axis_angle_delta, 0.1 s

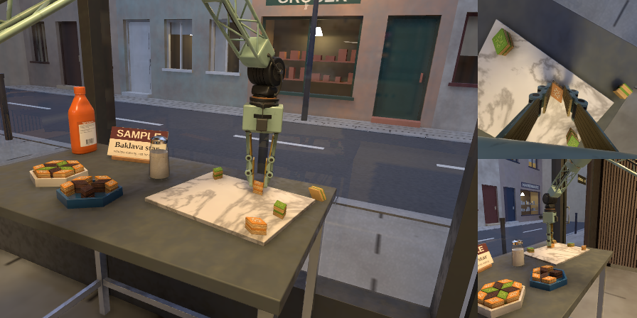R 916 -242 57, 0 0 -100, 30 -95 0, 33. Base. Camera -41 -590 420, 88 39 -28, 42 -91 5

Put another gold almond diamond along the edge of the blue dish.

position: -0.2 0.2 2.0; rotation: -0.11 -0.97 -0.23 0.1; gripper: 3.2
base: 0.0 0.0 0.0
